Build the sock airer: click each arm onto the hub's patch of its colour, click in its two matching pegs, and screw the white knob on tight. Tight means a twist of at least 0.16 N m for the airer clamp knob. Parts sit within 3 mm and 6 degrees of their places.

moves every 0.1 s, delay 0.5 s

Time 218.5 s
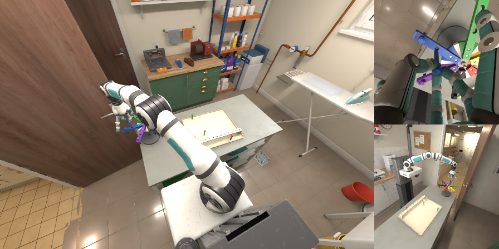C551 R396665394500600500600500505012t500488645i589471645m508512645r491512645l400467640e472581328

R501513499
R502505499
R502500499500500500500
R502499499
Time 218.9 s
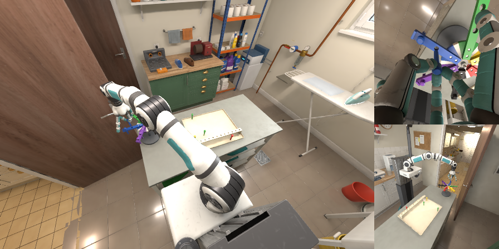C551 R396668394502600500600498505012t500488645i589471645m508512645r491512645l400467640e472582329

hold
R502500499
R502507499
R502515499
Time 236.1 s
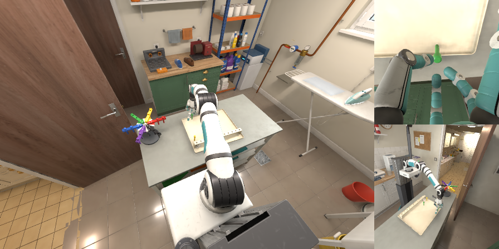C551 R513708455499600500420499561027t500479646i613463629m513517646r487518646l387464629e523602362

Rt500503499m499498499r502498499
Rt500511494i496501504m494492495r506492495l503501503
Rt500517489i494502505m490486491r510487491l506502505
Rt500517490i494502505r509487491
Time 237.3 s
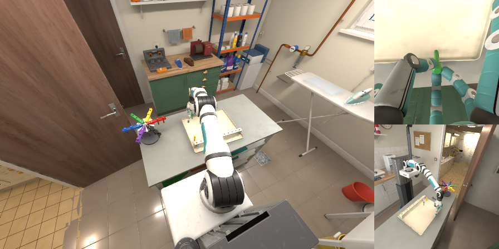C551 R513714455499600500420499561012t500487645i605466636m508512645r492511645l395466635e523606363

R452462488l507502503
R453462488i497501501
R453462488
R453462488i497501501l501500501
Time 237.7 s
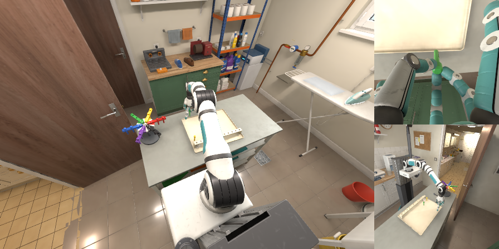C551 R505700453499600501421499561011t500488644i598468641m508512645r492511645l402468640e519595360

R454463489
R458466490
R463470490
R473477492
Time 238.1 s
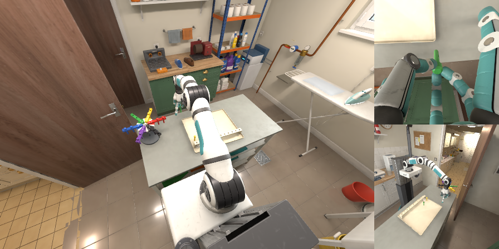C551 R484684448500600500421500561011t500488644i592470644m508512645r492511645l410471644e510587355

R483485495
R493493498
hold
R502499499
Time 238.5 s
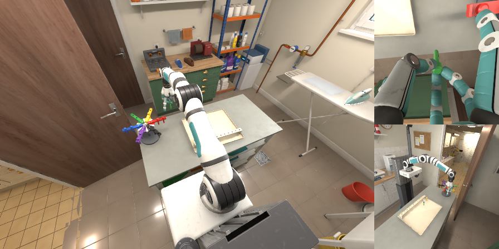C551 R464668444501600500421500561011t500488644i590471645m508512645r492511645l411471645e501584351

hold
Rt500528478m483475478r517478480
hold
R503499499
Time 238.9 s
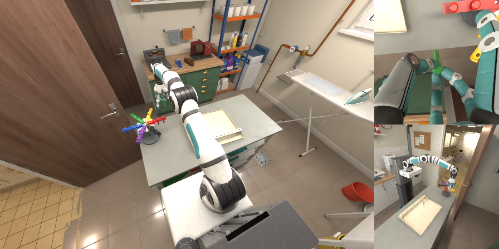C551 R455661442501600500420500561011t500488644i590471645m508512645r492511645l411471645e498585350

hold
hold
R502499499
hold
hold
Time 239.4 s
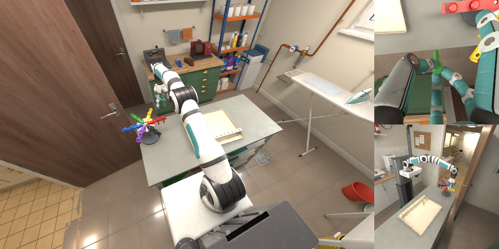C551 R455661442500600500420500561011t500488644i590471645m508512645r492511645l411471645e498585350

B500503500
B500511500
B500524500
B500536500
B500547500
B500554500
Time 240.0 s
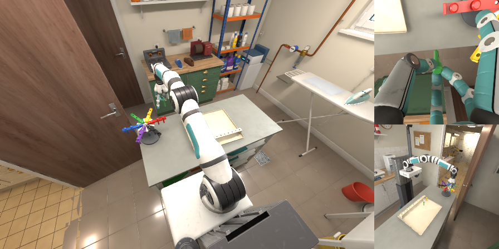C551 R455661442500600500420500561011t500488644i590471645m508512645r492511645l411471645e498585350

B500558500
B500560500
B500559500
B500555500
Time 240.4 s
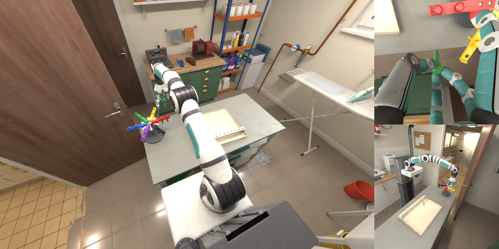C551 R454661441500600500420500561011t500488644i590471645m508512645r492511645l411471645e499585350

B500549500
B500540500
Rt500527479m483474477 B500530500
B500518500
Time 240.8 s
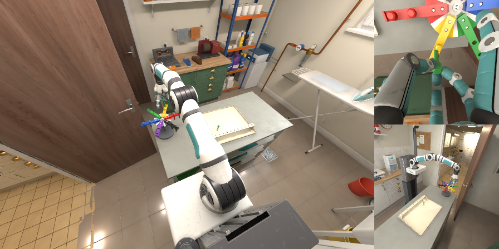C551 R455661442500600500420500561011t500488644i590471645m508512645r492511645l411471645e501585351

hold
hold
R504507500500500502500 B500500500
R503516500500500503500
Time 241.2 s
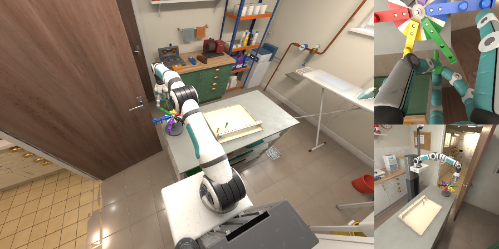C551 R456661442501600500421500561011t500488644i590471645m508512645r492511645l411471645e501585351

R501521499500500503500
R502520500500500503500
R504516500
R503510500
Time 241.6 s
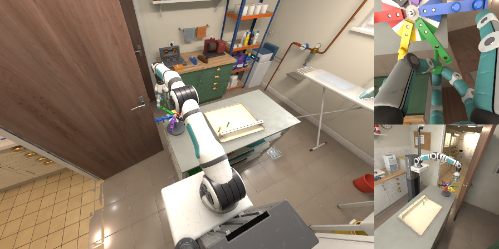C551 R456662442500600500421500561011t500488644i590471645m509512645r492511645l411471645e498585350

R502504499
hold
hold
R502507499
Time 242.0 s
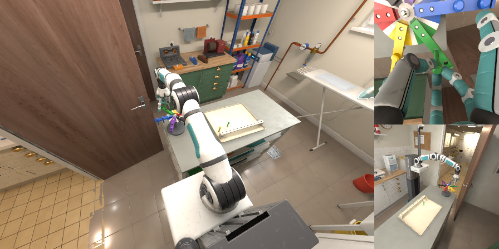C551 R456671442496600499421497561011t500488644i590471645m509512645r492511645l411471645e499586351

R502516499
R502522499
R502523499
R502520499
